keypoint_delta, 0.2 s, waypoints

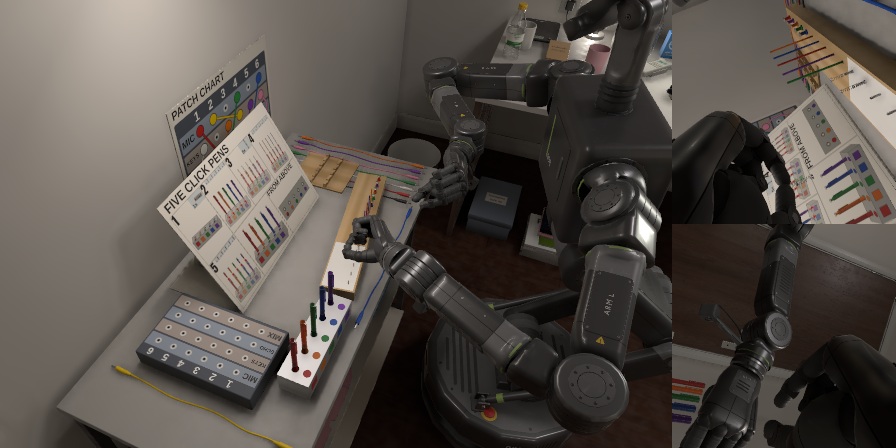R 178 682 765, -87 22 -44, 37 -28 -88, 4, tips 15 33 124, 16 61 125, 6 43 75, -10 40 66, -21 39 60. L 18 760 719, -88 35 31, -33 0 -94, 0, tips 18 -38 106, 19 -52 108, 7 -43 69, -9 -41 61, -21 -40 55. Base. Camera 1695, 0 70 71, 100 0 0

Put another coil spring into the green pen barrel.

R500500500498501504502499496t500500500i500500500m500500500r500500500l500501499 L486466475495502468490502470t500498499i500502499m500500501r500500500l500500500
